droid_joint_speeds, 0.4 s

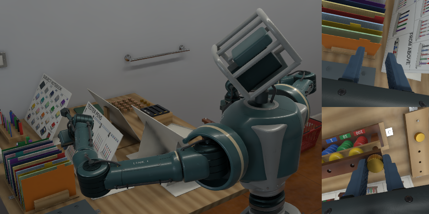R joints 94 84 -104 103 -92 81 -53, 387 -455 189, 0 0 -100, -95 31 0, 25. L joints 80 50 -77 89 67 -52 -155, 650 244 291, 68 -23 -70, -31 -95 1, 35. Torso joints 490. Base. Camera -472 1038 994, 60 -70 -38, -76 -65 -1

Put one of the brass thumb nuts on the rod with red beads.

[0.03, 0.01, 0.03, 0.03, 0.00, 0.05, 0.02, 1.00, 0.00, 0.01, 0.00, 0.01, 0.00, 0.00, 0.00, 0.68, -0.001, 0.000, 0.000, 0.000]
